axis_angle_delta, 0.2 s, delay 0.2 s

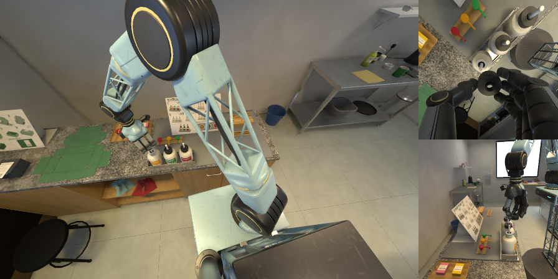R 525 427 284, -2 -4 -100, -82 -56 4, 46, tips 0 -33 175, 30 26 177, 0 36 179, -30 25 177. Base. Camera 10 186 940, 56 -15 -81, -26 -97 0

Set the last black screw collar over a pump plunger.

position: 0.4 2.1 -2.3; rotation: 0.06 0.03 1.00 13.0; gripper: 3.1; thumb: 0.0 0.8 -0.2; index: 0.0 0.0 0.0; middle: 0.0 -1.2 -0.2; ring: 0.0 0.0 0.0
base: 0.0 0.0 0.0
